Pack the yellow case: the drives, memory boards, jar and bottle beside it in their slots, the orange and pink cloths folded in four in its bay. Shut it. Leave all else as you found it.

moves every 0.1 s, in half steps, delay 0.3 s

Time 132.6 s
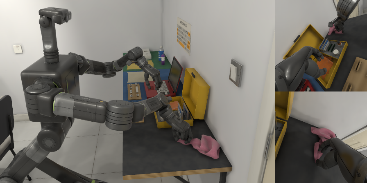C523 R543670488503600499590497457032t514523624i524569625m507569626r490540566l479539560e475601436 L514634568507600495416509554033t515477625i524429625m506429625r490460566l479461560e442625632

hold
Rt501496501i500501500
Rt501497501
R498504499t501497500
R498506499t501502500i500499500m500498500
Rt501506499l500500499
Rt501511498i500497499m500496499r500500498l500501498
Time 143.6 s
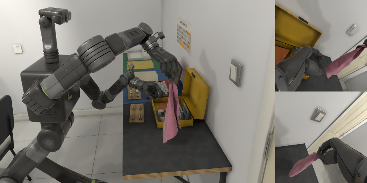C523 R527586481512598487569482430000t517549621i524555624m506554624r490543556l478542551e461545438 L514628524521531407403500478026t515473624i524433626m506432625r490460566l478461560e429664596

hold
hold
hold
hold
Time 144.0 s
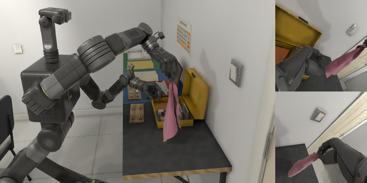C523 R527586481512598487569482430000t517549621i524555624m506554624r490543556l478542551e461545438 L514628524521531407403500478026t515473624i524433626m506432625r490460566l478461560e429664596

hold
hold
hold
hold
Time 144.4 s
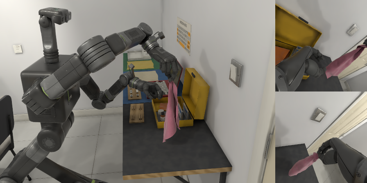C523 R527586481512598487569482430000t517549621i524555624m506554624r490543556l478542551e461545438 L514628524521531407403500478026t515473624i524433626m506432625r490460566l478461560e429664596

hold
hold
hold
hold
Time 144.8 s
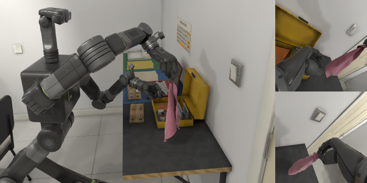C523 R527586481512598487569482430000t517549621i524555624m506554624r490543556l478542551e461545438 L514628524521531407403500478026t515473624i524433626m506432625r490460566l478461560e429664596

hold
hold
hold
hold
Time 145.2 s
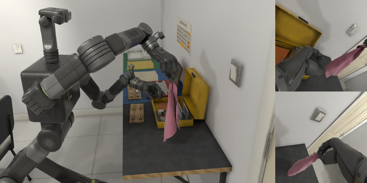C523 R527586481512598487569482430000t517549621i524555624m506554624r490543556l478542551e461545438 L514628524521531407403500478026t515473624i524433626m506432625r490460566l478461560e429664596

hold
hold
hold
hold
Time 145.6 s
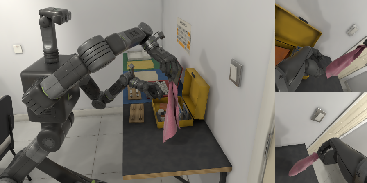C523 R527586481512598487569482430000t517549621i524555624m506554624r490543556l478542551e461545438 L514628524521531407403500478026t515473624i524433626m506432625r490460566l478461560e429664596

hold
hold
hold
hold
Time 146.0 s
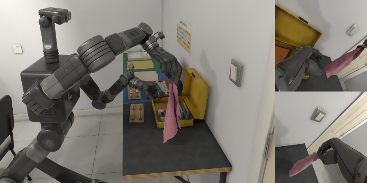C523 R527586481512598487569482430000t517549621i524555624m506554624r490543556l478542551e461545438 L514628524521531407403500478026t515473624i524433626m506432625r490460566l478461560e429664596

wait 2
R497488501 L499500493496500499500t501499500i500501500m500501500
R496478500e490482509 L500504485492502499500t501494499i500503499m500503499r500500499l501500499
R496460499e480468513 L501510470484502498500t500499500i500501500m500502500r500500501l501500500
R497444497e477466514 L505514457476502495500t500496499i500503499m500502499r500500499l500500499
R498428499 L507518445470502494500t500502500i500499500m500500501r500500501l500500501
R498422499 L509520439466504493500i500499500
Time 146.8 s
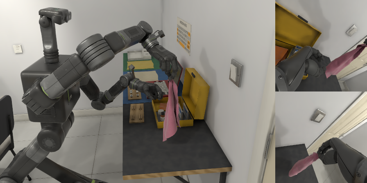C523 R527584482512598487569482430000t517549621i524555624m506554624r490543556l478542551e461544439 L514628522521528406402500478021t515470624i524435625m506434625r490460566l479461559e428665595

R498422499 L509520439466504493500t500503501e484512465
R498426499 L509520441468504494500t500501501e497504481
R497430501 L507518445470502494500m500500499l500500499e503500486
R496436499 L505516450472502495500e508500486
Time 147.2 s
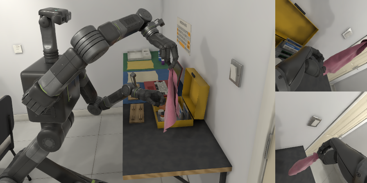C523 R527571481512598487569482430000t517549621i524555624m506554624r490543556l478542551e457538442 L516632511519507402402500481022t515471624i524434625m506434626r490460566l479461560e424669587

R496452499503502499500 L504512463480502496500
R496468499 L503506477486502497500
R498484499500500500500 L500502489
L499500497
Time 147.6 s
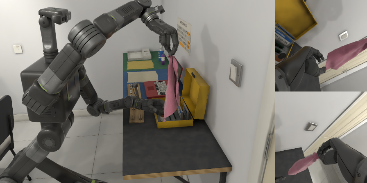C523 R527558481512598487569483430000t517549621i524555624m506554624r490543556l478542551e454534446 L518635500517487402401500483023t515472625i524434625m506434625r490460567l478461559e424669583

hold
hold
hold
hold
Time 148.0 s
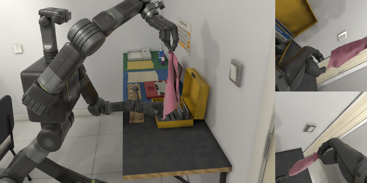C523 R527555481512599488569483430000t517549621i524555624m506554624r490543556l478542551e453533447 L518635498516482403401500483023t515472625i524434625m506434625r490460567l478461559e425669583

L499496493
L500494483500502500500
L502490468500504500500
L505488457500506500500
